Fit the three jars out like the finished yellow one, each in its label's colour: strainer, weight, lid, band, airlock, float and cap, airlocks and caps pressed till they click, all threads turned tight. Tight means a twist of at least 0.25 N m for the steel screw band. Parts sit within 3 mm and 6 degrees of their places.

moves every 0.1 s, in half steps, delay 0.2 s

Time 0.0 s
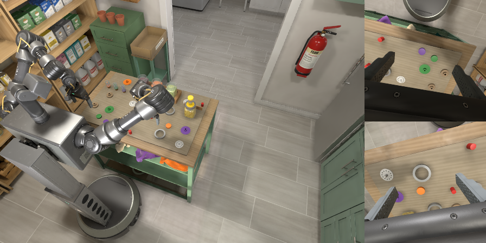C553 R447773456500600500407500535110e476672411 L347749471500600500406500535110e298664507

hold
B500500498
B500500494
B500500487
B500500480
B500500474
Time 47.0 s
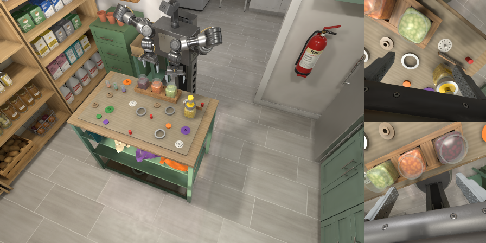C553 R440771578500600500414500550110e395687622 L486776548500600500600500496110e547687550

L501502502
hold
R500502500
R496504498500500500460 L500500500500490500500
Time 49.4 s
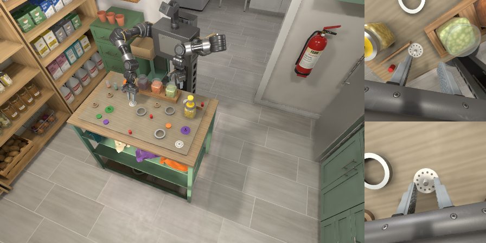C553 R398817540489597477410500543033e383720606 L495785546500600500458500591041e555695545

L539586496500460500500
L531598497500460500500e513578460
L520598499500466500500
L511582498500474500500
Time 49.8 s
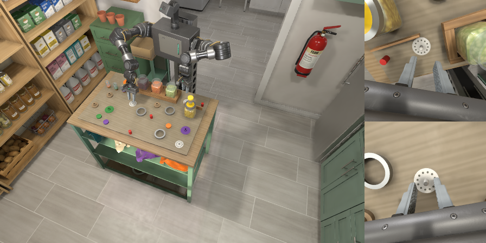C553 R398817540489597477410500543033e383720606 L505799545500600500434500575032e562706540

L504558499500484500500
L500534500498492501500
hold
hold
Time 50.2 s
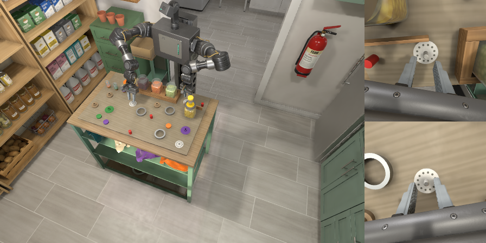C553 R398817540489597477410500543033e383720606 L508816544500600501420500561032e561720533

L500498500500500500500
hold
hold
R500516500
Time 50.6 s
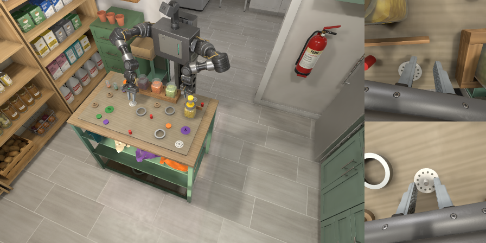C553 R398817540489597477410500543033e383720606 L508817545500600500420500560032e561720533

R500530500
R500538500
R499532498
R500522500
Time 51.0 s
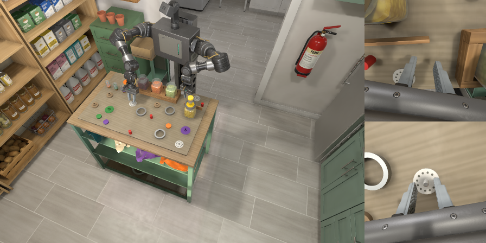C553 R398820540489597477410500543033e382722605 L508817545500600500420500560032e561720533

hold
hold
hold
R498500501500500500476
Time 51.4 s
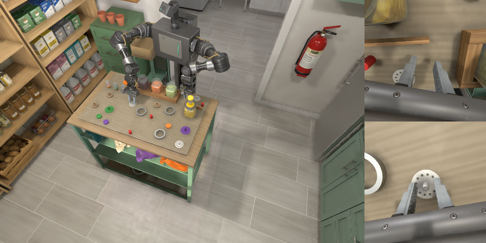C553 R398824540489597477410500543033e382725604 L508817544500600500420500560032e561720533

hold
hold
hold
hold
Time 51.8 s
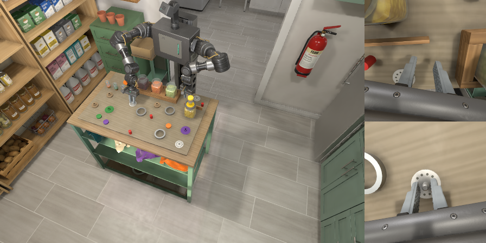C553 R398824540489597477410500543014e382725604 L508817544500600500420500560032e561720533

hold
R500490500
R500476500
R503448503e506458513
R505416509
